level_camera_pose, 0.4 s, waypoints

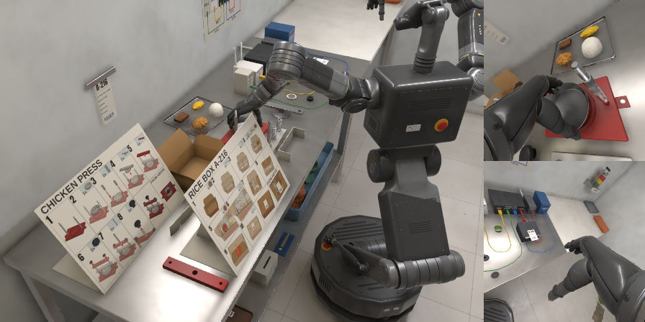R 533 639 1684, 0 100 0, -17 0 99, 96, tips 15 -12 123, 21 106 124, 4 106 125, -13 107 122, -28 104 102. L 15 974 1389, 0 100 0, 99 0 -11, 96, tips 15 13 122, 21 -110 123, 4 -106 126, -12 -101 122, -28 -100 104. Base. Camera 1031, 0 64 77, 100 0 0
R633660671500600500483500599096t500500500i500500500m500500500r500500500l500500500 L504744597500600500599500489096t500500500i500500500m500500500r500500500l500500500 B500500500

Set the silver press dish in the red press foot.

L503746597500600500599500489091t500484503i499516505m500506501r500502500l500499500
